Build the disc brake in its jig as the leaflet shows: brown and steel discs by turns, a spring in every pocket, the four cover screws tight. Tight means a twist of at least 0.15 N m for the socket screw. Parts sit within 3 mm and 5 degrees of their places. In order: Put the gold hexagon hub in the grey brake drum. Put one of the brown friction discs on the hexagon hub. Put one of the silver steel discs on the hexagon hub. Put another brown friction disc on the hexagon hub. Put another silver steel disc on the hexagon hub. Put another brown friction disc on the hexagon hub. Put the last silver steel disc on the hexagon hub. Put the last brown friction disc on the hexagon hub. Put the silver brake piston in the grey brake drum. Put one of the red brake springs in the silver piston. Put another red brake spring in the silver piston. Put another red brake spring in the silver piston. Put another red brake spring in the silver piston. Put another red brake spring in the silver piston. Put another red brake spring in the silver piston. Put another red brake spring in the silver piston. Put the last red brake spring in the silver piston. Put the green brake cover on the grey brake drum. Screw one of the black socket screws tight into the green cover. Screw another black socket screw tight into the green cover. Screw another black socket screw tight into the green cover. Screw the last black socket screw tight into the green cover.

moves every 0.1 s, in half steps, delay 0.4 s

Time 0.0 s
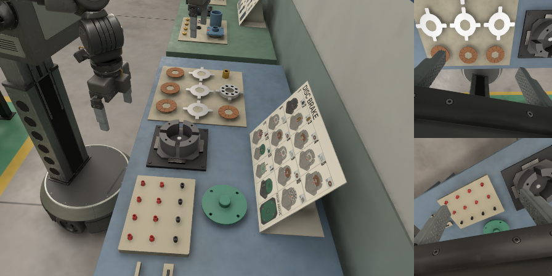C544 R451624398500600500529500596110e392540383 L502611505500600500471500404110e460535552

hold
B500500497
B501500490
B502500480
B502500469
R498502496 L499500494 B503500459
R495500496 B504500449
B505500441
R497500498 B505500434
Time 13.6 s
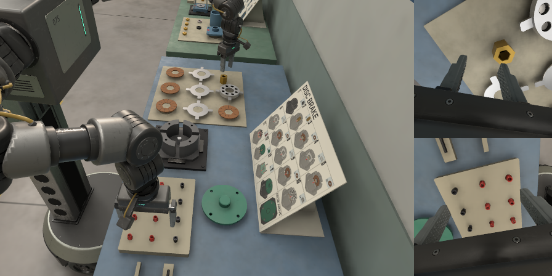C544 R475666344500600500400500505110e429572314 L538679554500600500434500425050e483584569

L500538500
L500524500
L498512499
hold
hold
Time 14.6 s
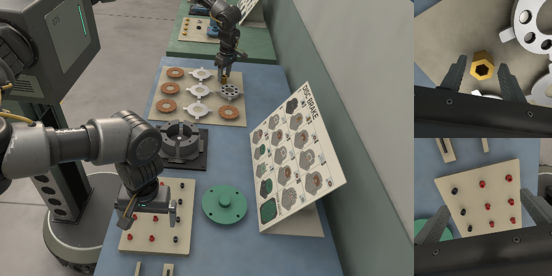C544 R475666344500600500400500505110e429572314 L535687546500600500435500424050e484590566

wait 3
L499472502
L500442500
L498408496e491440515
L493396487500502500500e490430510
L482402461500504500500
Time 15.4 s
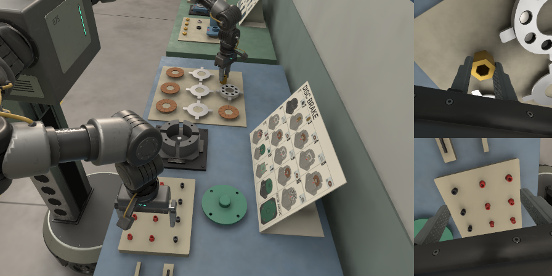C544 R475666344500600500400500505110e429572314 L535687546500600500435500424032e484590566

L471426432500506500500
L463460408500510500500
L458482397500512500500
L454496389499512502500e518484453
L454500389499510502500e520474442
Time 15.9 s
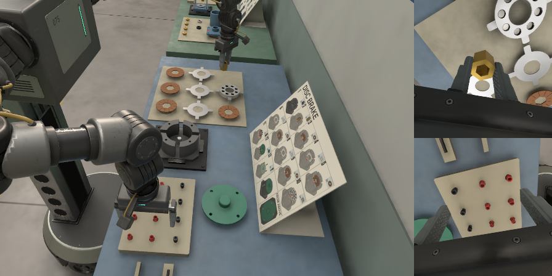C544 R475666344500600500400500505110e429572314 L533666542500600500433500426032e482577569

L453498390500510500500
L453498390500510500500
L453498390500510500500
L453500390499512502500
L455498392499512502500e517498419
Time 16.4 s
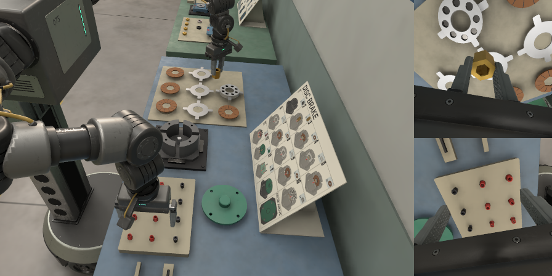C544 R475666344500600500400500505110e429572314 L523662516500600500427500432032e485571561

L454500393500512500500e513496414
L455498392500510500500e510498412
L453498390500510500500e507500406
L453498390500510500500e499484400
L453498390498512499500e492480395
